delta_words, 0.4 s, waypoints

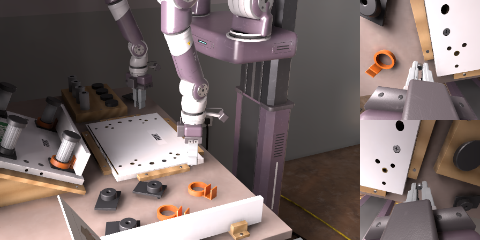R -149 623 1576, 1 100 0, -79 0 61, 13. L 42 623 1140, 0 100 -1, 1 1 100, 13. Base. Camera 671, 0 40 92, 100 -1 0

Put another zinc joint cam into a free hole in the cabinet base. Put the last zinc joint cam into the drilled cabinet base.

R left 49 up 23 near 82 tipaway 0 close 13 L left 93 up 24 away 20 ccw 38 close 12 B500500500
